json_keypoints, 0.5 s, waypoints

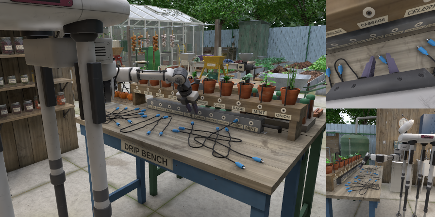R 783 -32 81, 50 1 -86, 2 -100 0, 31. Base. Camera -272 -782 438, 71 65 -26, 67 -74 -1
{"arm": {"points": [722.7, -33.5, 185.0, 782.7, -6.5, 81.4, 783.7, -58.0, 81.3]}, "base": [0.0, 0.0, 0.000]}

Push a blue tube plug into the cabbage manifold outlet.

{"arm": {"points": [695.3, 111.3, 174.5, 754.9, 138.8, 70.8, 755.9, 87.3, 70.5]}, "base": [0.1, 0.0, 0.000]}
